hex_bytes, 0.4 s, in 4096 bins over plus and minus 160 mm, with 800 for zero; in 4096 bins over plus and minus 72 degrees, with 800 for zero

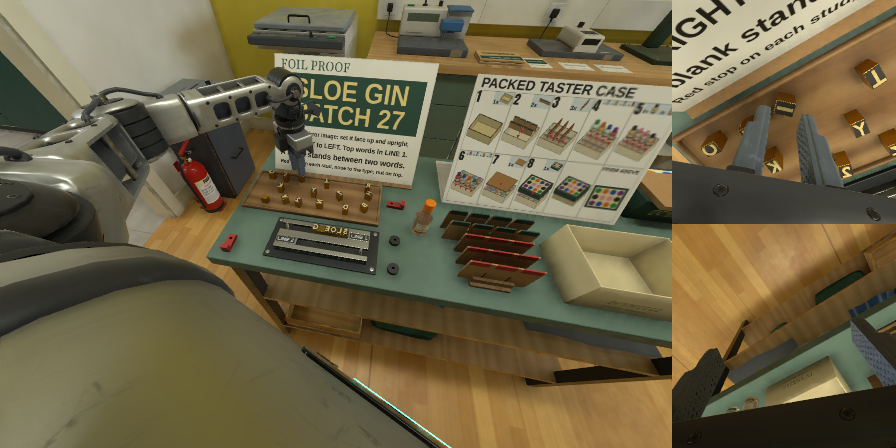R 418 197 -43, 0 100 0, -85 0 52, 110. L -106 401 512, 0 100 0, 60 0 -80, 25. Base. Head 31 52. Camera 453, 0 79 62, 100 0 0

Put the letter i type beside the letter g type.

80080080080080080000080680691B7FF80080CC6E800800800800800
